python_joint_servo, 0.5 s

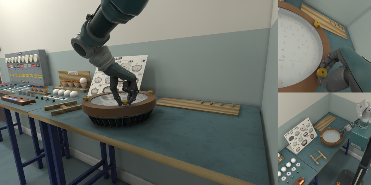R joints 25 69 -72 134 6 -82 104, 354 -242 106, 0 -1 -100, 88 -48 0, 17, tips 15 32 124, 23 66 125, 7 63 125, -10 43 56, -22 42 51. Torso joints 821. Base. Camera -85 -577 249, 83 52 -21, 52 -85 -5
arm.servo_j([0.444, 1.211, -1.259, 2.337, 0.112, -1.425, 1.810])
arm.gripper.move(0.017)
arm.move_thumb(0.015, 0.032, 0.124)
arm.move_index(0.023, 0.066, 0.125)
arm.move_middle(0.007, 0.063, 0.125)
arm.move_ring(-0.010, 0.043, 0.056)
arm.move_little(-0.022, 0.042, 0.051)
torso.move(0.821)
base.move(0.000, 0.000, 0.000)

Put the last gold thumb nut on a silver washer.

arm.servo_j([0.448, 0.980, -1.149, 2.249, 0.265, -1.902, 2.180])
arm.gripper.move(0.002)
arm.move_thumb(0.019, 0.044, 0.121)
arm.move_index(0.022, 0.060, 0.124)
arm.move_middle(0.007, 0.060, 0.124)
arm.move_little(-0.021, 0.041, 0.051)
torso.move(0.820)
